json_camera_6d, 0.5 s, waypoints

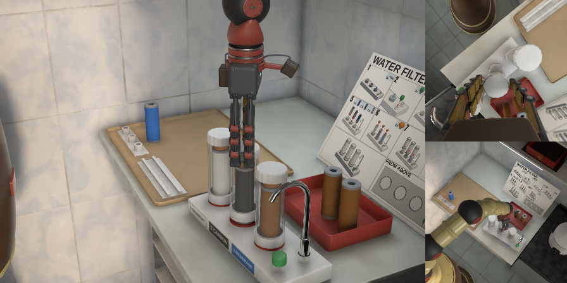R 62 14 1093, 2 91 42, 17 -42 89, 66. Base. Camera 1471, -1 -91 -42
{"arm": {"position": [0.062, 0.014, 1.093], "rotation": [-0.985, -0.060, 0.165, 0.174, -0.417, 0.892], "gripper": 0.066}, "base": [0.000, 0.000, 0.000]}

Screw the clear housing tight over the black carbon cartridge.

{"arm": {"position": [0.062, 0.014, 1.093], "rotation": [-0.641, -0.313, 0.701, 0.767, -0.287, 0.574], "gripper": 0.015}, "base": [0.000, 0.000, 0.000]}
